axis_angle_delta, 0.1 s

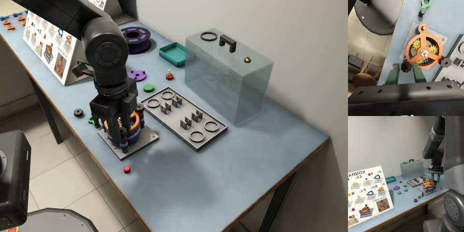R 427 -53 84, 0 0 -100, 67 74 0, 32. Base. Camera 407 -542 567, 22 70 -68, 95 -31 -1

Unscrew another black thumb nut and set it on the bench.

position: 0.0 0.0 0.0; rotation: 0.00 0.00 -1.00 26.0
base: 0.0 0.0 0.0
